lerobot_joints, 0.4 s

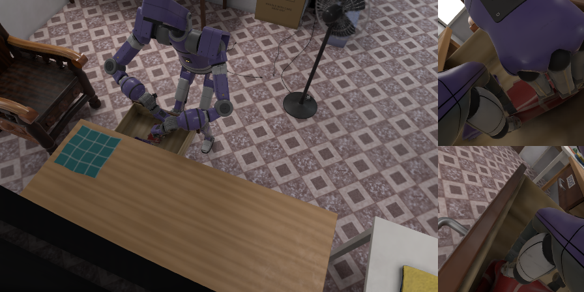R joints 72 38 -80 111 58 -48 -24, 367 7 716, 9 0 -100, 0 100 0, 0, tips 15 39 124, 16 54 125, 6 45 65, -10 42 58. L joints 68 30 -61 93 68 -58 -45, 457 7 716, 9 1 -100, -1 100 0, 0, tips 15 -40 124, 17 -55 125, 7 -44 65, -10 -42 57. Torso joints 387. Base. Camera 1194 678 2184, -48 -19 -86, -39 92 1
{"right_j1.pos": 71.9, "right_j2.pos": 37.9, "right_j3.pos": -79.6, "right_j4.pos": 111.3, "right_j5.pos": 57.8, "right_j6.pos": -48.2, "right_j7.pos": -24.0, "right_grip.pos": 0, "right_thumb_x.pos": 15.4, "right_thumb_y.pos": 39.1, "right_thumb_z.pos": 123.9, "right_index_x.pos": 16.4, "right_index_y.pos": 54.3, "right_index_z.pos": 125.0, "right_middle_x.pos": 6.5, "right_middle_y.pos": 44.8, "right_middle_z.pos": 65.1, "right_ring_x.pos": -10.0, "right_ring_y.pos": 42.1, "right_ring_z.pos": 57.8, "left_j1.pos": 67.8, "left_j2.pos": 29.7, "left_j3.pos": -61.4, "left_j4.pos": 93.3, "left_j5.pos": 67.9, "left_j6.pos": -58.4, "left_j7.pos": -45.1, "left_grip.pos": 0, "left_thumb_x.pos": 15.2, "left_thumb_y.pos": -39.5, "left_thumb_z.pos": 123.5, "left_index_x.pos": 16.7, "left_index_y.pos": -55.0, "left_index_z.pos": 125.1, "left_middle_x.pos": 6.7, "left_middle_y.pos": -44.1, "left_middle_z.pos": 64.8, "left_ring_x.pos": -9.9, "left_ring_y.pos": -41.9, "left_ring_z.pos": 57.4, "t1.pos": 386.7, "forward.pos": 0.0, "left.pos": 0.0, "turn_left.pos": 0.0}

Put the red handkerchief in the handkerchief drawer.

{"right_j1.pos": 71.2, "right_j2.pos": 31.7, "right_j3.pos": -80.1, "right_j4.pos": 106.6, "right_j5.pos": 54.7, "right_j6.pos": -48.6, "right_j7.pos": -22.3, "right_grip.pos": 0, "right_thumb_x.pos": 15.3, "right_thumb_y.pos": 45.0, "right_thumb_z.pos": 122.0, "right_index_x.pos": 17.3, "right_index_y.pos": 48.2, "right_index_z.pos": 123.1, "right_middle_x.pos": 6.4, "right_middle_y.pos": 44.8, "right_middle_z.pos": 64.4, "right_ring_x.pos": -10.0, "right_ring_y.pos": 42.1, "right_ring_z.pos": 57.9, "left_j1.pos": 66.3, "left_j2.pos": 33.2, "left_j3.pos": -60.2, "left_j4.pos": 91.8, "left_j5.pos": 71.6, "left_j6.pos": -57.1, "left_j7.pos": -51.0, "left_grip.pos": 0, "left_thumb_x.pos": 15.4, "left_thumb_y.pos": -43.5, "left_thumb_z.pos": 122.3, "left_index_x.pos": 16.6, "left_index_y.pos": -51.6, "left_index_z.pos": 123.6, "left_middle_x.pos": 6.6, "left_middle_y.pos": -44.1, "left_middle_z.pos": 65.0, "left_ring_x.pos": -9.9, "left_ring_y.pos": -41.9, "left_ring_z.pos": 57.5, "t1.pos": 386.7, "forward.pos": 0.1, "left.pos": 0.0, "turn_left.pos": 0.0}
